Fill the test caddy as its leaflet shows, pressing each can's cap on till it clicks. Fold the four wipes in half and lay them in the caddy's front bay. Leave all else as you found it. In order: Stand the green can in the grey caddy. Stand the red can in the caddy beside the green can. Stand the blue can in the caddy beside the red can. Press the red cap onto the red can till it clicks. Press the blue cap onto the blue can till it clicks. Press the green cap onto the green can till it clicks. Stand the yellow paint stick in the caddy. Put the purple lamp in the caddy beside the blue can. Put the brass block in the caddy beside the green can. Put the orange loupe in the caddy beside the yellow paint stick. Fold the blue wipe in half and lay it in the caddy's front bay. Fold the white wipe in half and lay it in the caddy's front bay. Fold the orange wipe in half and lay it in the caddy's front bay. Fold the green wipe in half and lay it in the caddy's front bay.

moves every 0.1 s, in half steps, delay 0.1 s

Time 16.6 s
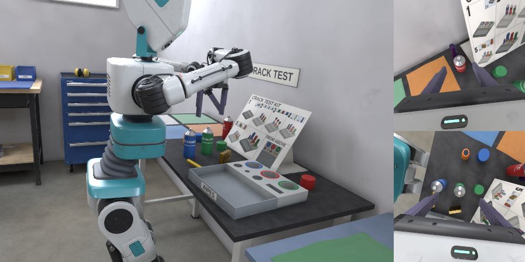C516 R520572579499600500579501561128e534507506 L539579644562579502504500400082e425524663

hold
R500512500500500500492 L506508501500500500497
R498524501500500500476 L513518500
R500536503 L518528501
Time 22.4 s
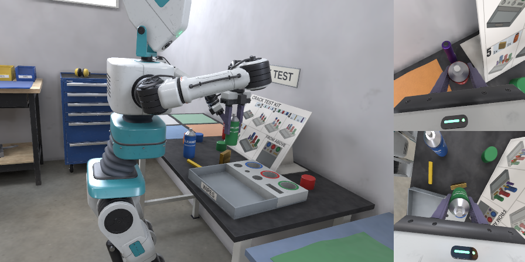C516 R546582546501600500580499560051e544514468 L556605645561579503504500400051e446526661

R551500429
R551500429
R553498428e489506440
R553498428500500500500e487504444
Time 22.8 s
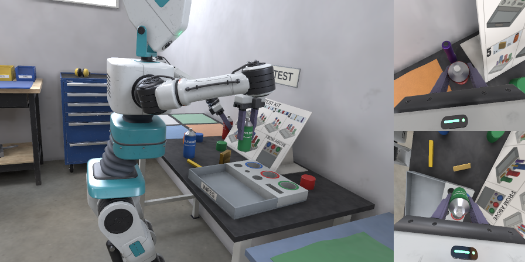C516 R557582530500600500580500561051e543517454 L556605645561579503504500400051e446526661

R551498429e486506450
R551498429e487508457
R552498431
R551500429
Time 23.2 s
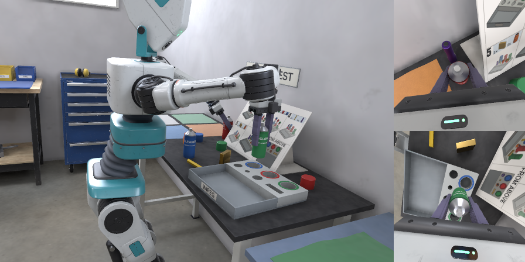C516 R569582514500600501579499561051e540519443 L556605645561579503504500400051e446526661

R551500429
R553498428
R551498429
R548506434
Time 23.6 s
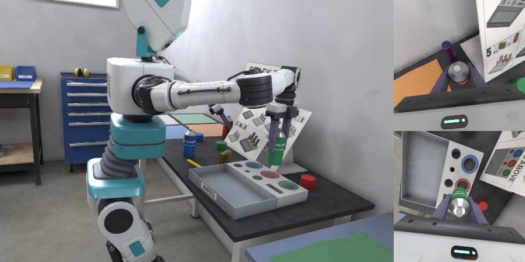C516 R581582498500600501580500561051e537521436 L556605645561579503504500400051e446526661

R542514444
R527530463
R512546483e497508492
R503544495e500508497
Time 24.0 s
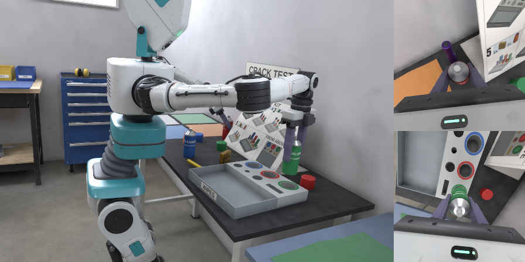C516 R588587488500600500580500561051e536524433 L556605645561579503504500400051e446526661

R502530499
R500516500
hold
hold
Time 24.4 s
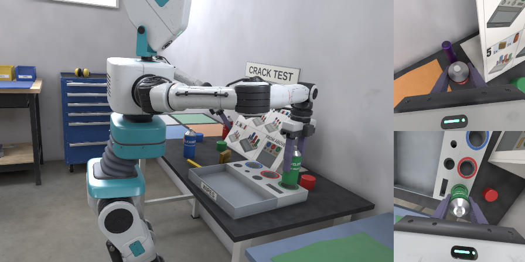C516 R589593487501600500580499561051e536525433 L556605645561579503504500400051e446525661

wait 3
R500504500
R500508500
R500510500
R500510500
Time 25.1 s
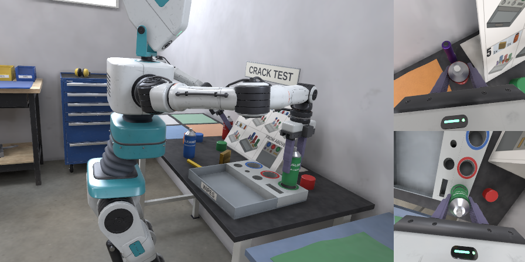C516 R589595487501600500580499561051e536526433 L556605645561579503504500400051e446525661

R498510501
R498510501
R500510500
R500510500
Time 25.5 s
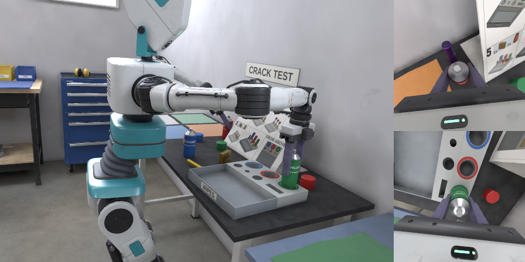C516 R589597488501600500580499561051e536527433 L556605645561579503504500400051e446525661

R500510500
R499510498
R499510498
R500510500
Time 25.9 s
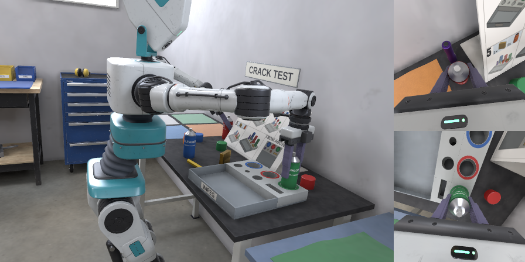C516 R588600487501600500580499561051e536528433 L556605645561579503504500400051e446525661

R500510500
R500510500
R500510500
R500510500
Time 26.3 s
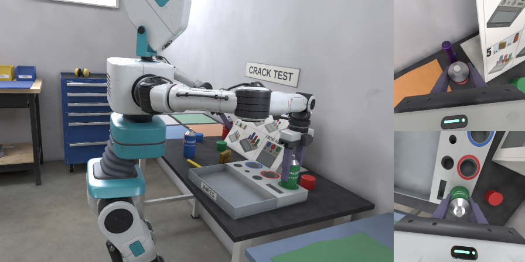C516 R589602487501600500580499561051e536529433 L556605645561579503504500400051e446525661

R500510500
R500508500
R500508500
R500510500
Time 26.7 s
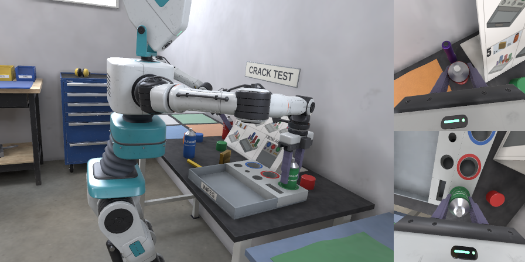C516 R589604487501600500580499561051e536530433 L556605645561579503504500400051e446525661

R500510500
R500500500
hold
hold
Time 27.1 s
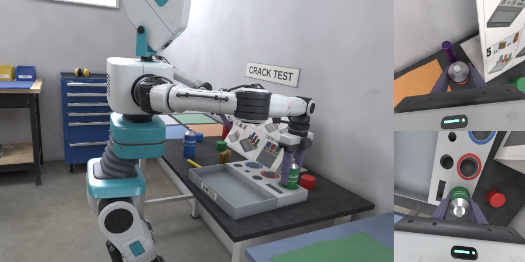C516 R589605487500600500580500561051e537530433 L556605645561579503504500400051e446525661

hold
hold
hold
R500500500500500500524 L497484500
L496464498500502500500
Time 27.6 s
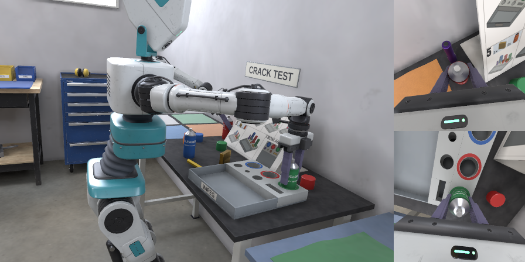C516 R589605487500600500580500561051e536530433 L556604645561579503504500400051e446525661

L493442498
R500498500 L492428496500504500500
R498482501 L488424491499506498500
R498464501 L485428481499508498500
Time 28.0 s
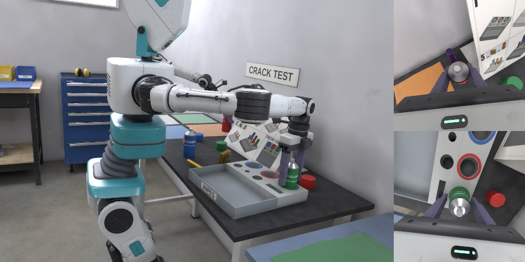C516 R589603488500600500580500561075e536529433 L554589644562579501501500400051e441522662

R500444500 L480440468500508500500e479478499
R502430499 L476452453500512500500
R502418499 L473466437500514500500
R500418500500502500500 L470478427500516500500
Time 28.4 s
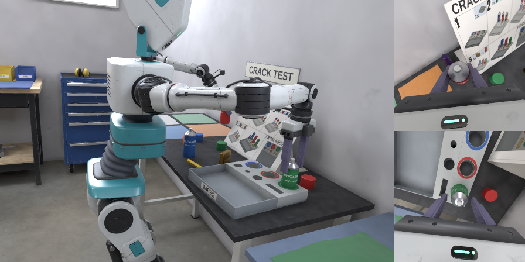C516 R589588487501600500580499561075e536524433 L549579634562579495493500400051e436519661

R504434499500508500500 L468482421500518500500
R510454497498516501500 L466484418500518500500
R516476495498524501500 L469486415498518501500
R519492492500530500500 L473488417498518501500e511482494
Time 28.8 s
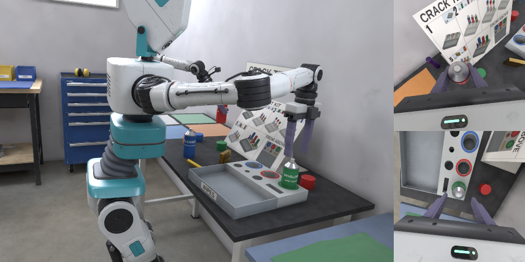C516 R591577487500600500586500551075e536521436 L542575616561579488480500402051e435518661

R521500494500534500500 L481488418500516500500
R522502493500534500500 L491492418500514500500
R522502493500534500500 L501496418498514501500
R522504493500534500500 L513498419498514501500
